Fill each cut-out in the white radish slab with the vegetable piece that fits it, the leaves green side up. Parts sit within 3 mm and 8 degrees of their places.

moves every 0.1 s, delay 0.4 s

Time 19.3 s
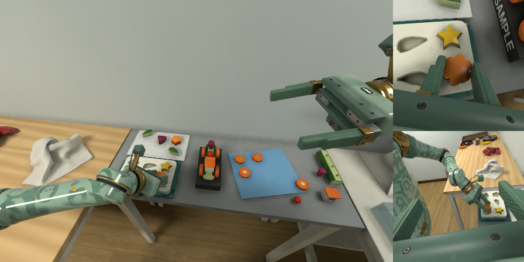C544 R538545304402520497496499600110e622574255 L468630326529576558589500454037e384581271

L501508499
L501508499
L500506500
L500506500
L500507500
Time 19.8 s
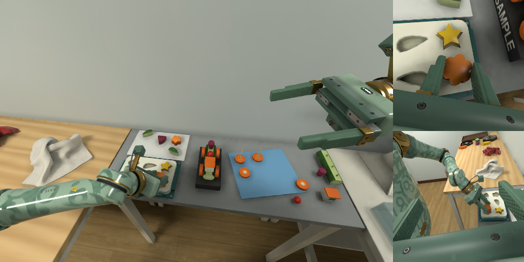C544 R538545304402520497496499600110e622574255 L469632326529576557589500454037e385582271

L500507500
L499506500500500500511
hold
L500501499
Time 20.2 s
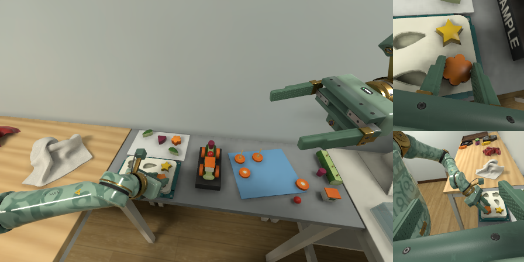C544 R538545304402520497496499600110e622574255 L469635326529576557589500454037e385583270

hold
hold
L500490501
L501481505
